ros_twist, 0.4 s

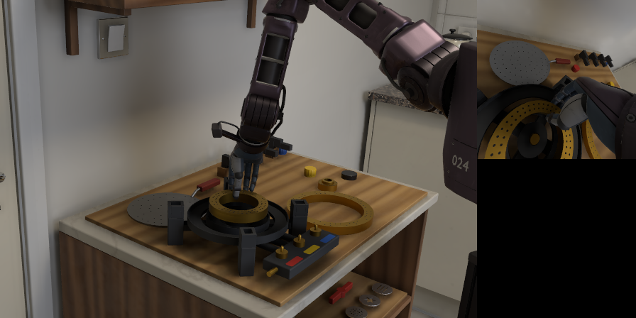R 267 -471 98, 18 16 -97, -34 -92 -21, 14, tips 12 25 104, 17 51 105, 3 52 104, -11 47 102, -23 48 92. Base. Camera 846 595 613, -45 -82 -34, -88 46 5

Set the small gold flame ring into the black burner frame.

twist: {linear: {x: -0.001, y: -0.003, z: -0.030}, angular: {x: -0.03, y: 0.06, z: 0.00}}
gripper: {position: 0.000}
thumb: {thumb_x: 0.002, thumb_y: -0.006, thumb_z: 0.005}
index: {index_x: 0.000, index_y: 0.004, index_z: 0.002}
middle: {middle_x: 0.000, middle_y: 0.000, middle_z: 0.000}
ring: {ring_x: 0.000, ring_y: 0.000, ring_z: 0.000}
little: {little_x: 0.000, little_y: 0.000, little_z: 0.000}
cmd_vel: {linear: {x: 0.000, y: 0.000}, angular: {z: 0.000}}
